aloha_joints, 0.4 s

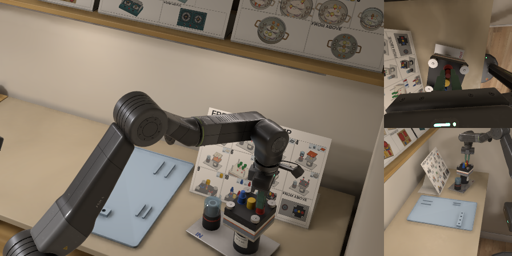R joints 46 49 53 0 78 52, 452 -503 207, 0 0 -100, -99 14 0, 13. Torso joints 532. Base. Camera -710 -540 1219, 81 17 -56, 23 -97 4
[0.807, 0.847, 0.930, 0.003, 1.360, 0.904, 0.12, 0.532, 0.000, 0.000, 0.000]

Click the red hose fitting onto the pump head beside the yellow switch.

[0.806, 0.849, 0.928, 0.002, 1.361, 0.906, 0.22, 0.533, 0.000, 0.000, 0.000]
